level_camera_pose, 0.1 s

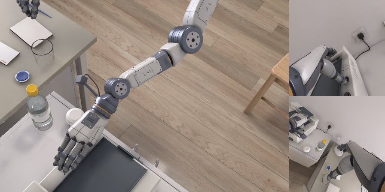R -210 694 722, 0 100 0, -60 0 -80, 96, tips 15 -12 123, 21 106 124, 4 106 125, -13 107 122, -28 104 102. L -129 911 369, -31 83 -47, 45 56 70, 96, tips 16 13 123, 21 -103 125, 4 -105 126, -12 -106 122, -27 -101 104. Camera 1077, 7 85 53, 100 -8 0
R447673430500600500440500420096t500500500i500500500m500500500r500500500l500500500 L468728342469583453545556570096t500500500i500500500m500500500r500500500l500500500

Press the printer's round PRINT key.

R448673431 L468717344469583453545556570096t499503499i500497499m500499500r500499500l499497498
